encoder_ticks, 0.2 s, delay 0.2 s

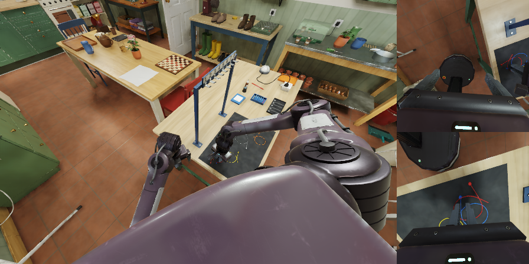R joints 48 60 -95 94 -49 -23 -168, 350 -303 19, 0 0 -100, 97 26 0, 13. L joints 5 -6 -41 100 -4 -108 45, 372 -54 180, 0 0 -100, 0 -100 0, 110. Torso joints 895. Base. Camera 118 -36 792, 50 -26 -82, -46 -89 0
2597,2726,967,3123,1493,1789,141,13,2103,1983,1578,3191,2007,821,2561,110,895,0,0,2048

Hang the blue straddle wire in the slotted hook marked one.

2593,2725,966,3134,1494,1779,149,13,2103,1983,1578,3190,2007,821,2561,110,895,0,0,2048
